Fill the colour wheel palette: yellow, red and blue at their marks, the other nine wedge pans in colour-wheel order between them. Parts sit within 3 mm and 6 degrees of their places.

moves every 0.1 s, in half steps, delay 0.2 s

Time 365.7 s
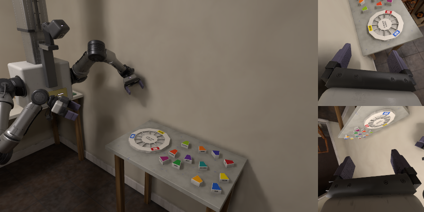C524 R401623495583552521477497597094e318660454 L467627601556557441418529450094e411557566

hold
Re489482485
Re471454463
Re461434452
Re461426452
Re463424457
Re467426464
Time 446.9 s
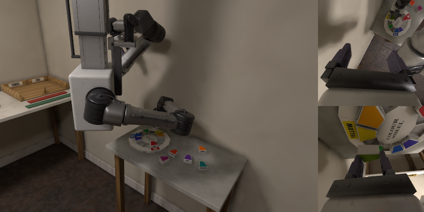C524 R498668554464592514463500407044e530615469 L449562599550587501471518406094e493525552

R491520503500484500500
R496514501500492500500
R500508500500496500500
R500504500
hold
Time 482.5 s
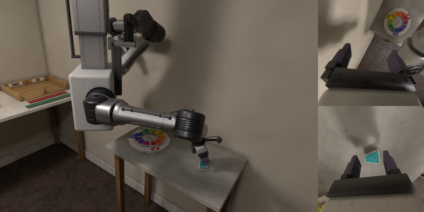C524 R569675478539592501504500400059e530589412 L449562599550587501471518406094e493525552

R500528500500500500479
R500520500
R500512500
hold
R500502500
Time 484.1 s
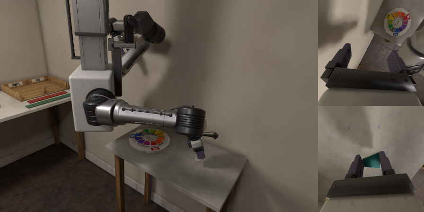C524 R560668484538592493482500402044e532585419 L449562599550587501471518406094e493525552

R395496579500578500500
R395500577500578500500
R397500578500578500500
R397502578501576502500
R395500579501576502500
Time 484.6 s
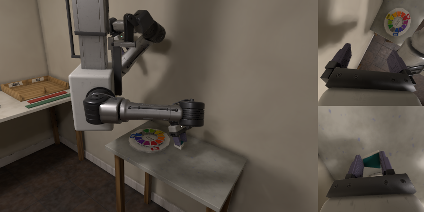C524 R533666505525592470423500436044e536593447 L449562599550587501471518406094e493525552

R394500581500578500500e485538595
R394500581500578500500e481536588
R396500581500578500500
R398502580500576500500
R403506576502570499500
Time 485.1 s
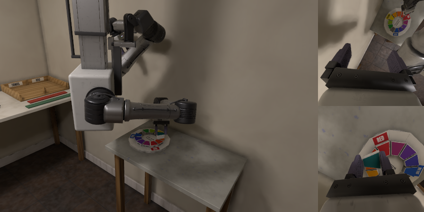C524 R505666526499592461400500502044e532604472 L449562599550587501471518406094e493525552

R413512569502564499500
R433518553500552500500
R450522542500538500500
R467522528500526500500
R480518517502516499500
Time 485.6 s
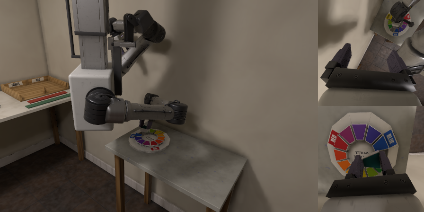C524 R482669544478592467417500556044e525613486 L449562599550587501471518406094e493525552

R490514508502508499500
R497510503
hold
hold
hold
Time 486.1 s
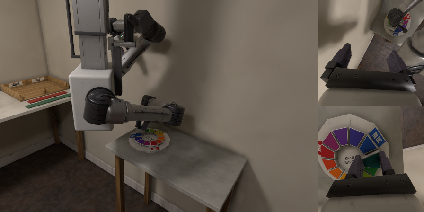C524 R478673547475592470424500565044e523616487 L449562599550587501471518406094e493525552

R500508500500502500500
R502518499
R502524499
R500524500
R498520501
R500516500
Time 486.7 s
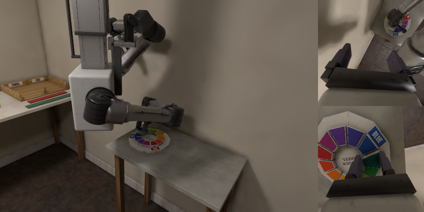C524 R478677547475592470424500565044e522618487 L449562599550587501471518406094e493525552

R500514500
R500512500
R500508500
hold
hold
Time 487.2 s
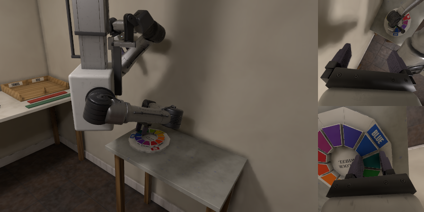C524 R478680547475592470424500565044e522620487 L449562599550587501471518406094e493525552

R500502500500500500515
hold
hold
hold
hold
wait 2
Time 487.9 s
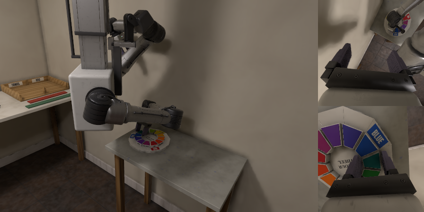C524 R478681547475592471424500565059e522620487 L449562599550587501471518406094e493525552

hold
R500484500
R500464500500500500535
R499444492505500496500
R499432479510500492500
R499424458523502486500
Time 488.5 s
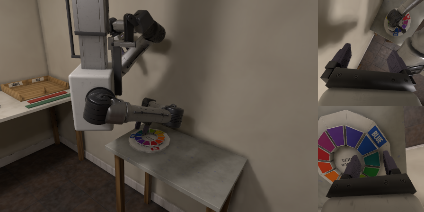C524 R478674546476593472424500565059e523616486 L449562599550587501471518406094e493525552

R498422442533502479500
R497428427542502474500
R496438423544500473500
R493456435535500478500
R496474455524500484500
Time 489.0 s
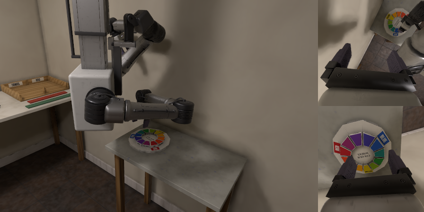C524 R478655531495600503424494565091e533601467 L449562599550587501471518406094e493525552

R498490480512500492500
R498498494
R500500500500500500500
hold
hold
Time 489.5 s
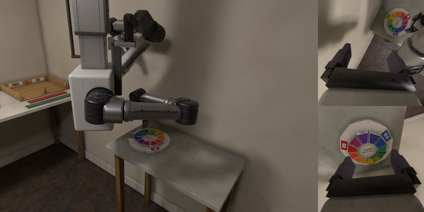C524 R477651525503599515424492565094e535598461 L449562599550587501471518406094e493525552

hold
hold
hold
hold
hold
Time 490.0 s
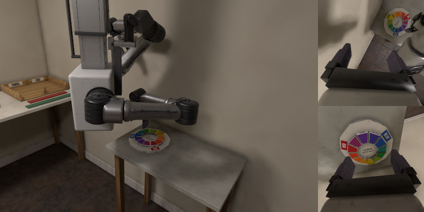C524 R477651525503599515424492565094e535599461 L449562599550587501471518406094e493525552

hold
hold
hold
hold
hold
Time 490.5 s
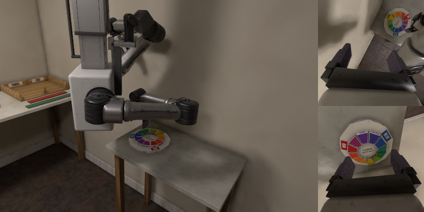C524 R477651525503599515424492565094e535599461 L449562599550587501471518406094e493525552

done
